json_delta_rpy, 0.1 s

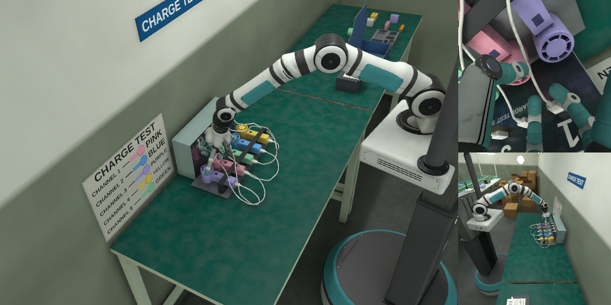R 688 391 127, 30 6 -95, 93 19 31, 35, tips 0 -24 147, 112 -36 129, 16 21 147, -15 21 147, -113 -37 129. Base. Camera -248 1257 1218, 53 -54 -65, -75 -65 -7

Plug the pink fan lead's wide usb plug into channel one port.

{"arm": {"position": {"x": 1.1, "y": 0.8, "z": 0.4}, "grip": 0.09, "thumb": {"thumb_x": 0.0, "thumb_y": 4.0, "thumb_z": 0.0}, "middle": {"middle_x": -1.3, "middle_y": -3.4, "middle_z": 0.4}, "ring": {"ring_x": 1.8, "ring_y": -3.3, "ring_z": 0.3}}}
